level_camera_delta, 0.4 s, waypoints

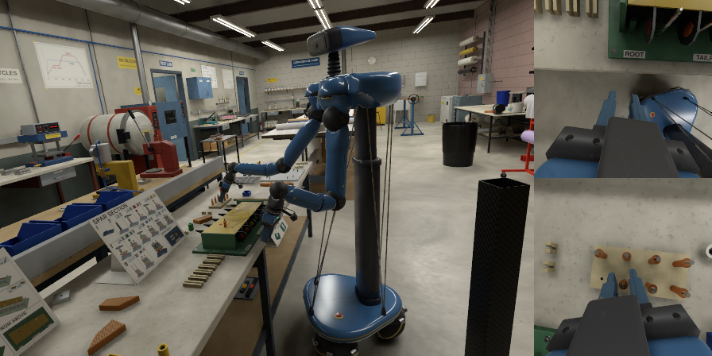R -351 613 1936, -47 88 0, -1 0 100, 25. L -55 575 1234, -31 94 14, 40 0 91, 26. Base. Camera 1434, -2 25 97, 100 9 0

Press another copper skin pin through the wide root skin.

R500500500500500500475 L500500500 B500500500
